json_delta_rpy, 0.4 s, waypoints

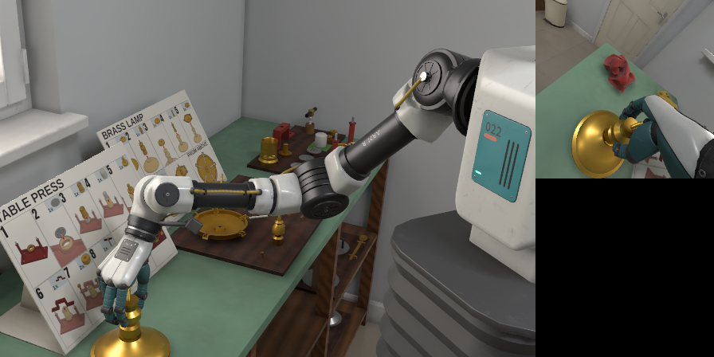R 493 -404 95, 0 0 -100, 81 59 0, 40, tips 15 19 125, 24 74 126, 6 76 126, -10 40 66, -21 39 59. Base. Camera 738 586 834, -42 -81 -41, -90 44 5

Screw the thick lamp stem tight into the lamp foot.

{"arm": {"position": {"x": -1.4, "y": -0.5, "z": -0.3}, "rotation": {"roll": -0.6, "pitch": 0.1, "yaw": -30.4}, "grip": 0.24, "thumb": {"thumb_x": 1.0, "thumb_y": 13.1, "thumb_z": -2.1}, "index": {"index_x": -0.9, "index_y": -7.6, "index_z": -1.1}, "middle": {"middle_x": 0.0, "middle_y": -8.2, "middle_z": -2.0}, "ring": {"ring_x": 0.0, "ring_y": 0.0, "ring_z": -3.0}, "little": {"little_x": 0.9, "little_y": 0.0, "little_z": -3.3}}}
